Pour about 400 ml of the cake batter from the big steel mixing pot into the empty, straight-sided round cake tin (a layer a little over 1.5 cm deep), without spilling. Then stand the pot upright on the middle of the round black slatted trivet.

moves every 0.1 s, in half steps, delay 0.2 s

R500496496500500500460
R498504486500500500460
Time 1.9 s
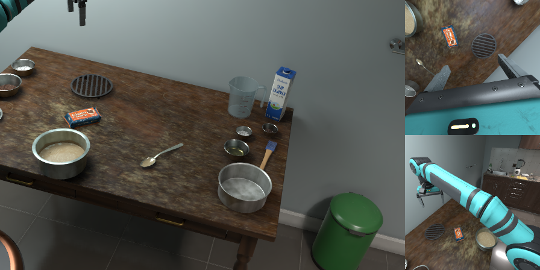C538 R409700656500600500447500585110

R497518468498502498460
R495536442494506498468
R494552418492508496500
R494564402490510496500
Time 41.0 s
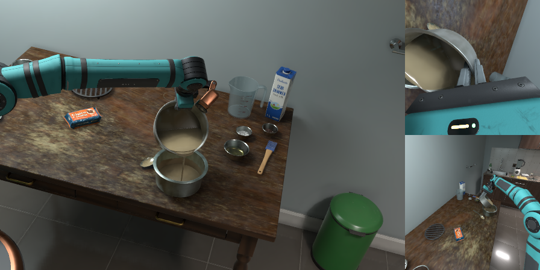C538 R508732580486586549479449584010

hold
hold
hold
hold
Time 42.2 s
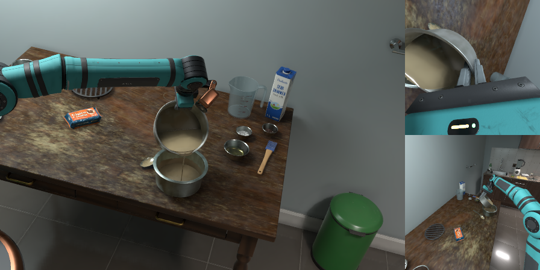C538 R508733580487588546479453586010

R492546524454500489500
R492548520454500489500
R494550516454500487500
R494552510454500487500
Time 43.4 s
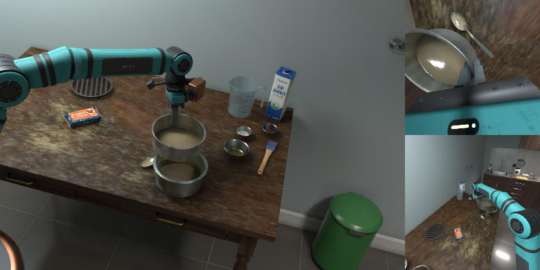C538 R507756586504598483476518596010

hold
hold
hold
hold
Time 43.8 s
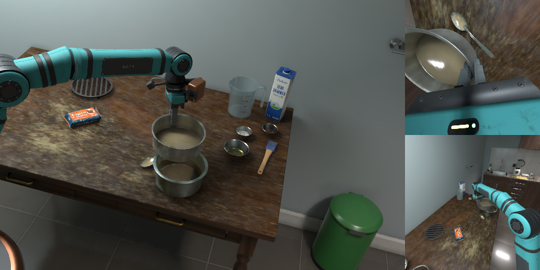C538 R507756586504598483476518596010

hold
hold
R510496494496500498500
R522498488494500498500
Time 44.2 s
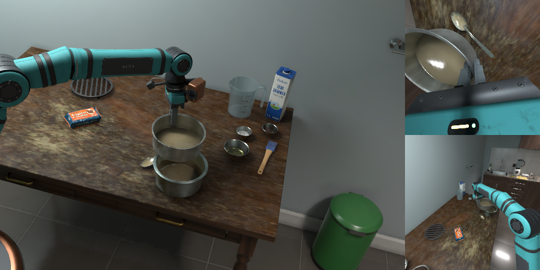C538 R507756586504598483476518596010

R540500479492500498500
R555502473492500498500
R571502465492500498500
R585502460492500498500
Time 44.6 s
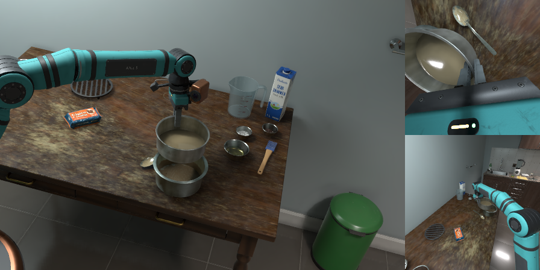C538 R511757584505598481476520595010

R595504454492500498500
R603502452
R603498452
R605496452496500498500
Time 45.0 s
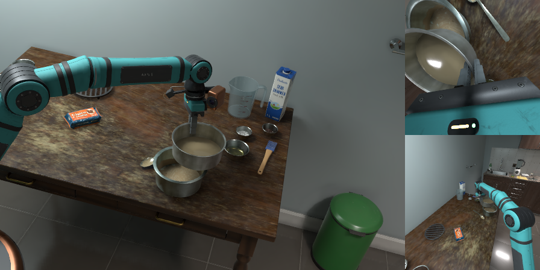C538 R527758577505597478476523594010

R605496452
R605496452
R605500452
R603506452
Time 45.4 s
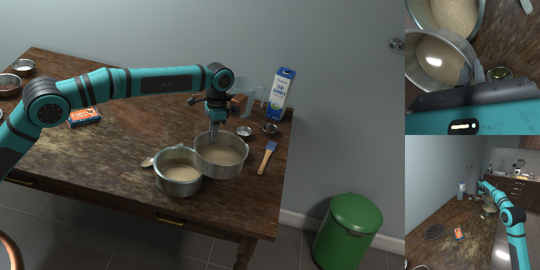C538 R545759569505597477476523594010

R591530458
R575554465
R548574479
R524578488
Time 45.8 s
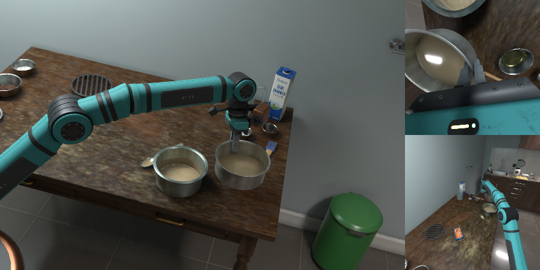C538 R563762561505597478476523594010

R506570496
R498558500
R498544500
R496532500
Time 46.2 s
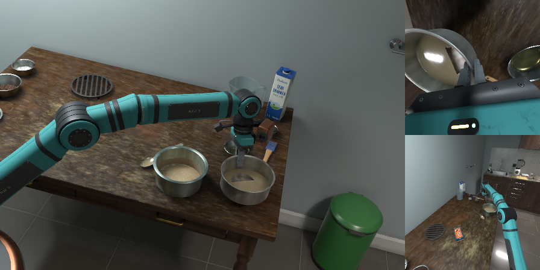C538 R568776559506597478476523594010

R498516500
hold
hold
hold
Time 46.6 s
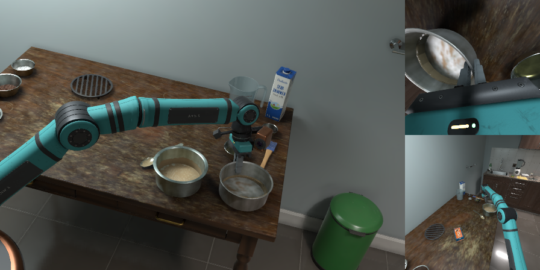C538 R568782559505597478476523594010

hold
hold
R496492502
hold
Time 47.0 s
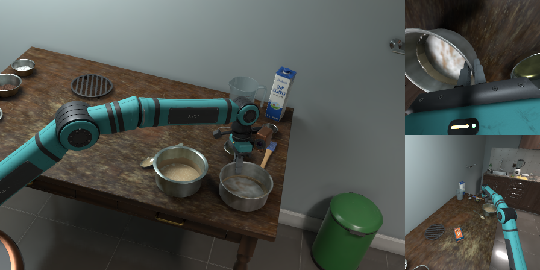C538 R568782559506597478476523594010

hold
hold
hold
hold
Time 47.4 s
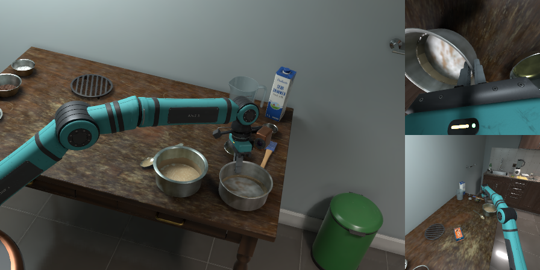C538 R568782560506597477476523594010

hold
hold
hold
hold
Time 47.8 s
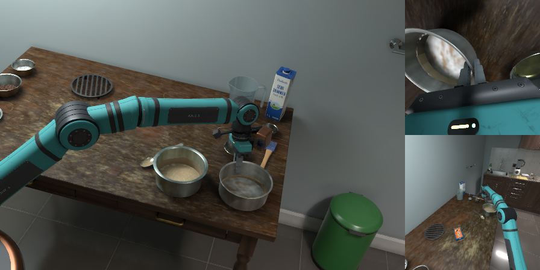C538 R568782560506597478476523594010

hold
hold
hold
hold
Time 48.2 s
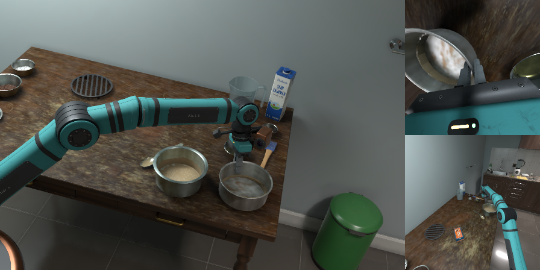C538 R568782560506597478476523594010

hold
R496498500
R494502500
R494506500
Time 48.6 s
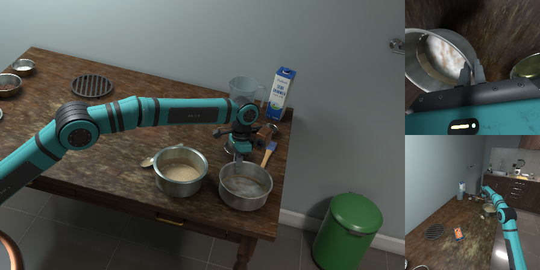C538 R568782560506597478476523594010

R496506500
R498508500
R498508500
R498494500
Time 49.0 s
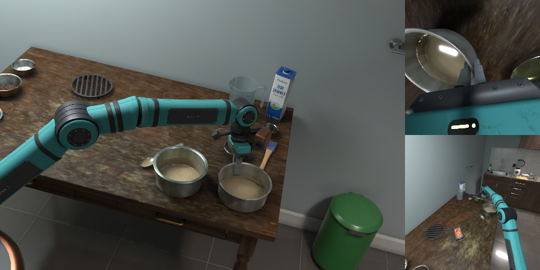C538 R568784560506597478476523594010

hold
hold
hold
hold
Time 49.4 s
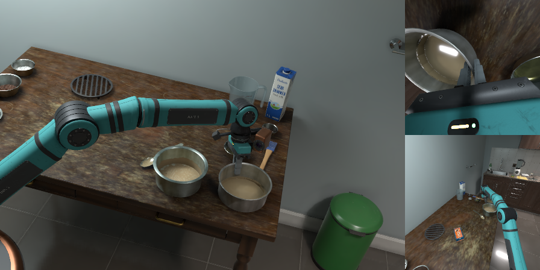C538 R568784560506597477476523594010

hold
hold
hold
hold
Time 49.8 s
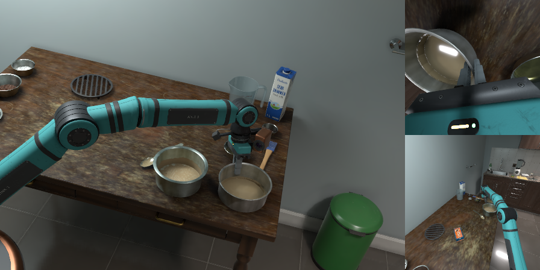C538 R568784560506597478476523594010

R496496500500500500536
hold
hold
hold
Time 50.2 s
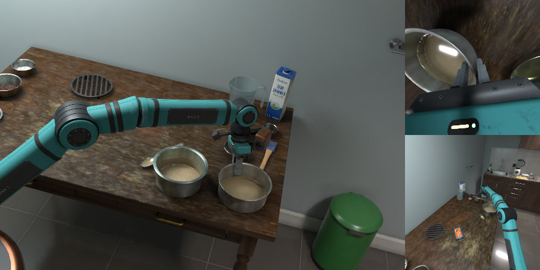C538 R568784560506597478476523594031

hold
R498484502
R496466506
R496438514
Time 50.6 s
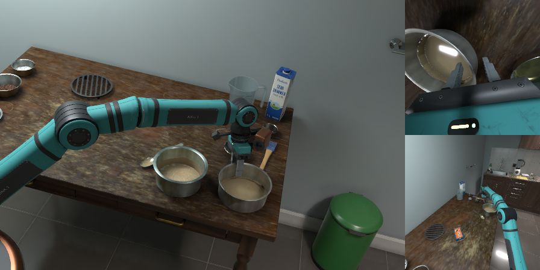C538 R568784560506597478476523594046

R492416520
R480400526
R461394527498500500500
R433410529498498500500
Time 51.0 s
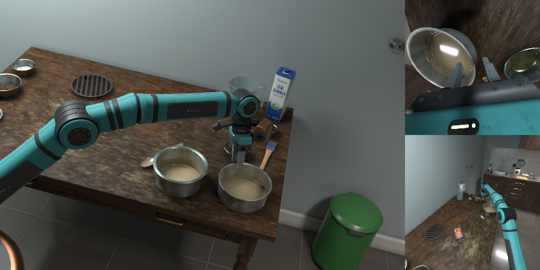C538 R567774562506597478476523594046

R405434528498496500500
R383460526498494498500
R374476524496494498500
R372482522496492500500
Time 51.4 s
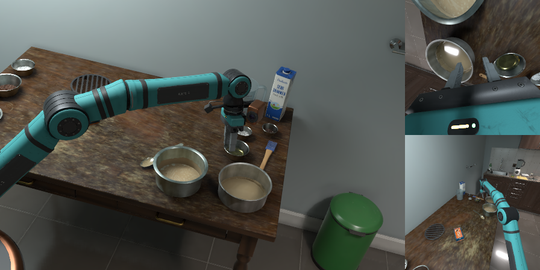C538 R555760567506597477475524594046

R372486524496492500500
R374484522
R372486522498494500500
R378492518498494500500
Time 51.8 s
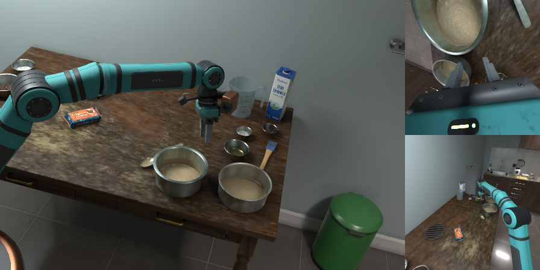C538 R534758570508596475471527592046

R384504516498494500500
R412520506498496500500
R446534499
R478532494
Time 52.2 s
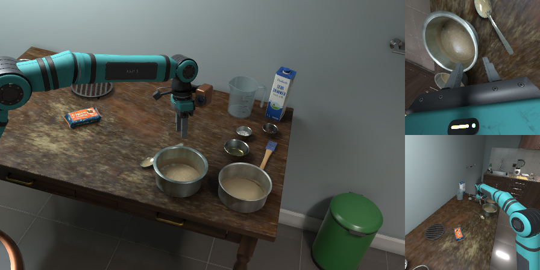C538 R513757573510596474468528590046

hold
R496504498
hold
hold
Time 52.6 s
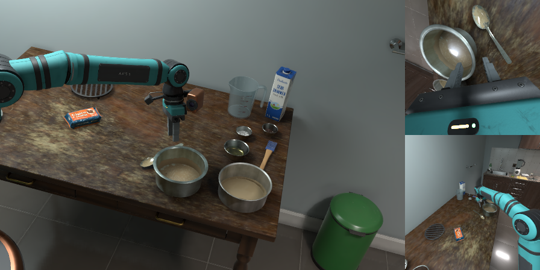C538 R508762572510596473468529590046

hold
hold
hold
R500498498
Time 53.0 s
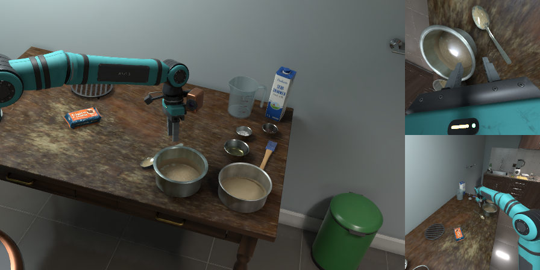C538 R508762572509596473468528590046

hold
hold
hold
R500512494
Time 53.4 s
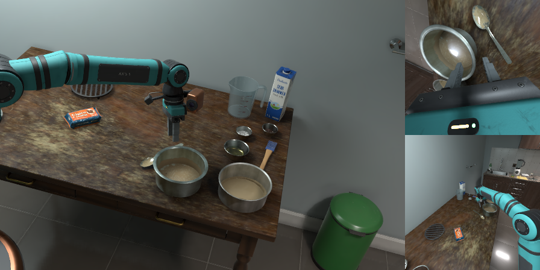C538 R508762572509596473468528590046

R502526490
R504546484
R504558482
R504566480
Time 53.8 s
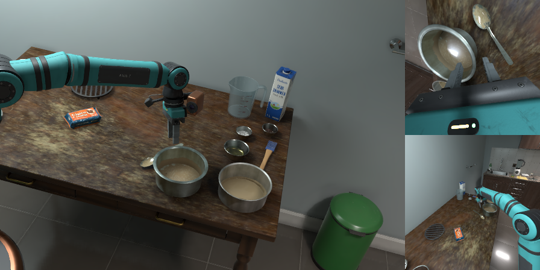C538 R509765571510596473468528590046

R504566480
R502554484
R500542488
R500526492
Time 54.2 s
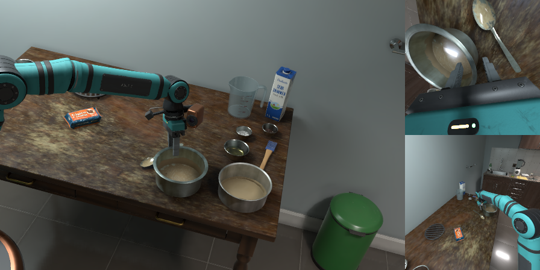C538 R510777568509596473468528590046

R500516494
R500508496
R500504498
hold
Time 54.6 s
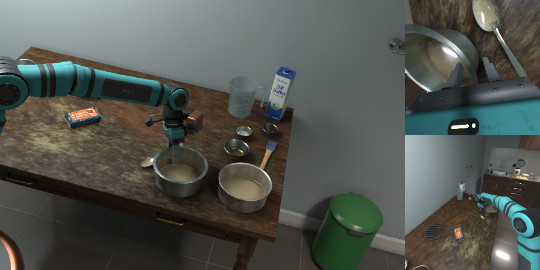C538 R510782567509596473468528590046

hold
R498496500500500500460
R498496500500500500460
R498496500500500500469
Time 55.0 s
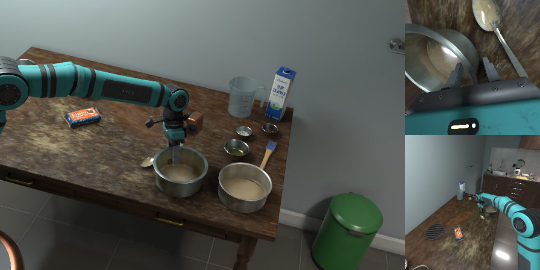C538 R510783567509596473468528590042

hold
hold
hold
hold
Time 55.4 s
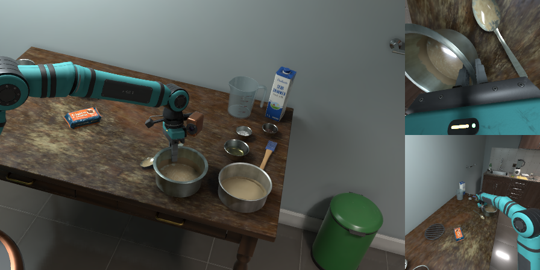C538 R510783567509596474467528590014

hold
R498490498
R498484498498500498500
R498470498
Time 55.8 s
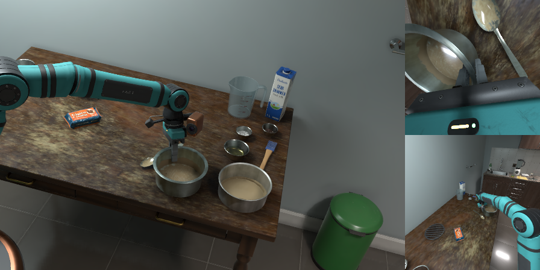C538 R510783567509596474467528590014

R498458498496500498500
R498446500
R498438500
R498440500496498498500
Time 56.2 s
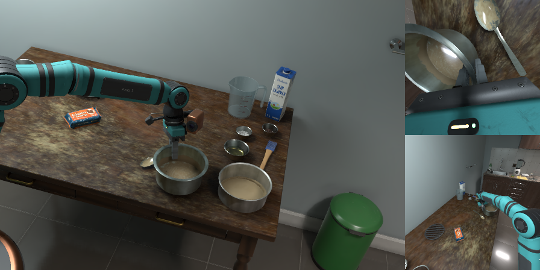C538 R510778566509596474468528590014

R498448500
R498468500
hold
hold
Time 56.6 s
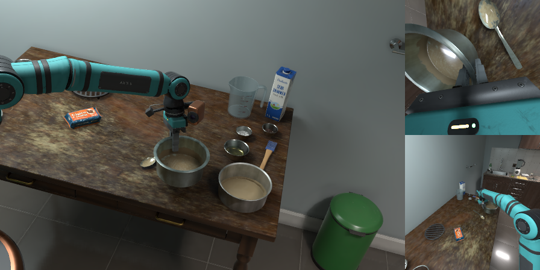C538 R510770566510596473467528590014

hold
R490490510
R482486524496502500500
R467482541
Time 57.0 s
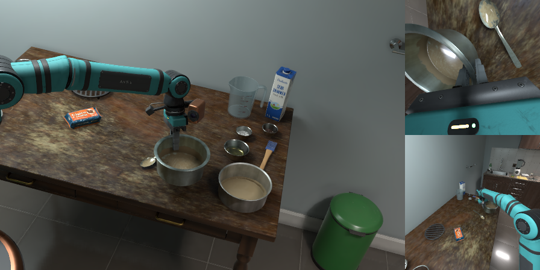C538 R510769567510596473467528590014

R457480555496500500500
R443478571496496498500
R430478585498494498500
R420478597498492500500
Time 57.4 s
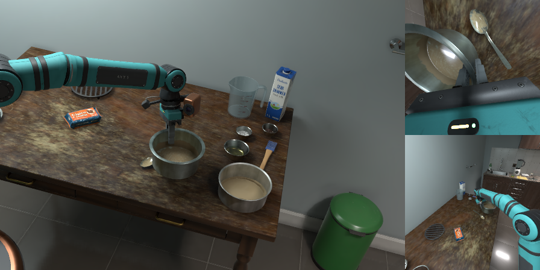C538 R505767574509596473467529590014

R414482600498490500500
R410486602498486500500
R408490602498482500500
R406492602498480500500
